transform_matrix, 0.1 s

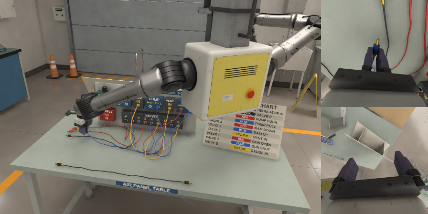R 326 -402 525, 0 0 -100, 0 -100 0, 94. L 548 523 72, 8 6 -99, 62 -78 0, 13. Base. Camera -765 652 828, 82 -39 -43, -42 -91 3
right matrix: 1.000 -0.001 0.000 0.326 -0.001 -1.000 0.000 -0.402 0.000 0.000 -1.000 0.525; gripper: 0.094
left matrix: 0.779 0.622 0.080 0.548 0.618 -0.783 0.063 0.523 0.101 0.000 -0.995 0.072; gripper: 0.013
base: 0.000 0.000 0.000

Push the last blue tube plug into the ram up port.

left matrix: 0.867 0.491 0.086 0.546 0.490 -0.871 0.041 0.498 0.095 0.006 -0.995 0.093; gripper: 0.000
